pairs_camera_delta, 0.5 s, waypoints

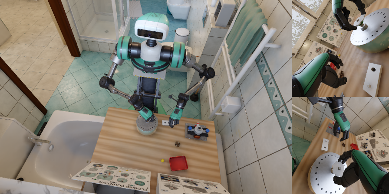R 11 160 1232, -4 59 81, 89 38 -24, 48, tips 15 15 124, 24 78 125, 7 78 125, -10 41 59, -21 40 54. L 210 205 1243, 5 82 57, 62 -47 62, 36, tips 15 -21 125, 24 -72 126, 6 -72 126, -10 -40 66, -21 -39 60. Base. Camera 1220, 3 -59 -81

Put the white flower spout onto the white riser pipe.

R: position x=+0 y=+2 z=+2 grip=-15 thumb thumb_x=+1 thumb_y=+6 thumb_z=+0 index index_x=+0 index_y=-3 index_z=+0 middle middle_x=+0 middle_y=-3 middle_z=-1 ring ring_x=+0 ring_y=+0 ring_z=+0 little little_x=+1 little_y=+0 little_z=+0 | L: position x=+0 y=+0 z=+0 grip=+1 thumb thumb_x=+0 thumb_y=+0 thumb_z=+0 ring ring_x=+0 ring_y=+0 ring_z=+0 little little_x=+1 little_y=+0 little_z=+0
